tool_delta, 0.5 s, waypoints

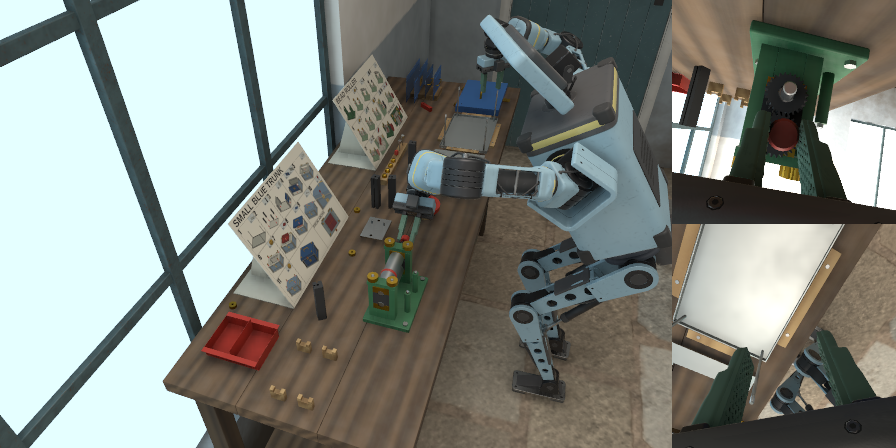R 509 878 1860, -1 100 0, 95 1 33, 52. L 126 976 1147, -32 54 -78, 93 0 -38, 23. Base. Camera 1083, -4 62 78, 100 7 0

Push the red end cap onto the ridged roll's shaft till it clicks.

R500500500 L498500502500500500489 B500500500
